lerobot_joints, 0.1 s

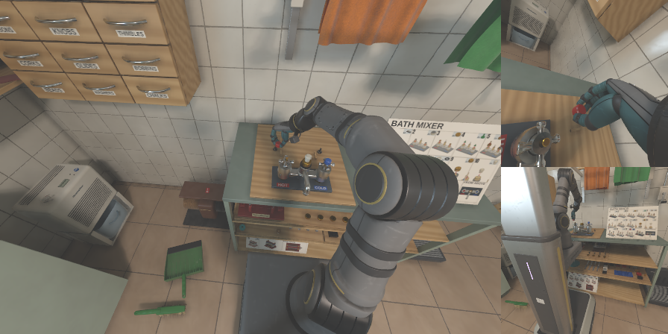R joints 18 19 25 95 26 43 -60, 534 106 925, 1 0 -100, 67 74 1, 13, tips 12 27 104, 20 53 105, 4 53 104. Torso joints 438. Base. Camera 16 166 1405, 63 6 -77, 9 -100 0
{"j1.pos": 18.5, "j2.pos": 19.0, "j3.pos": 25.1, "j4.pos": 94.8, "j5.pos": 25.8, "j6.pos": 42.7, "j7.pos": -59.7, "grip.pos": 16, "thumb_x.pos": 12.4, "thumb_y.pos": 27.1, "thumb_z.pos": 103.5, "index_x.pos": 19.7, "index_y.pos": 52.9, "index_z.pos": 105.1, "middle_x.pos": 3.9, "middle_y.pos": 52.7, "middle_z.pos": 104.4, "t1.pos": 438.4, "forward.pos": 0.0, "left.pos": 0.0, "turn_left.pos": 0.0}

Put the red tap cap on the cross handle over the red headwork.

{"j1.pos": 24.0, "j2.pos": 9.1, "j3.pos": 25.3, "j4.pos": 104.7, "j5.pos": 31.8, "j6.pos": 44.1, "j7.pos": -63.9, "grip.pos": 0, "thumb_x.pos": 16.3, "thumb_y.pos": 49.4, "thumb_z.pos": 93.9, "index_x.pos": 17.3, "index_y.pos": 36.2, "index_z.pos": 98.2, "middle_x.pos": 4.1, "middle_y.pos": 46.7, "middle_z.pos": 102.2, "t1.pos": 438.3, "forward.pos": -0.1, "left.pos": 0.0, "turn_left.pos": 0.0}
